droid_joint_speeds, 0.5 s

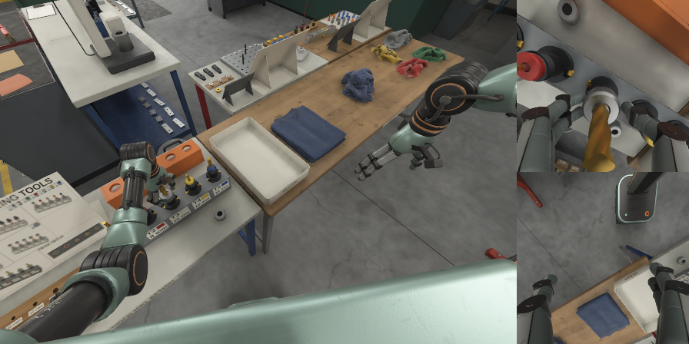R joints -17 116 122 -77 61 123, 394 -397 419, 0 0 -100, 0 100 0, 126, tips 0 -75 146, 12 74 147, -12 74 147. L joints 28 3 66 3 -94 148, 567 265 163, 0 0 -100, 86 -51 0, 51, tips 0 35 145, 12 -33 146, -12 -33 147. Torso joints 924. Base. Camera 125 -13 875, 56 -9 -82, -16 -99 0

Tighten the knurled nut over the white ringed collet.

[0.00, 0.00, 0.00, 0.00, 0.00, 0.00, 0.00, 0.000, 0.000, 0.000, 0.000, 0.000, 0.000, 0.000, 0.000, 0.000, 0.01, 0.00, -0.01, -0.01, 0.00, 0.34, 0.78, 0.000, -0.021, -0.004, 0.000, 0.017, -0.004, 0.000, 0.018, -0.004, 0.000, 0.000, 0.000, 0.000]
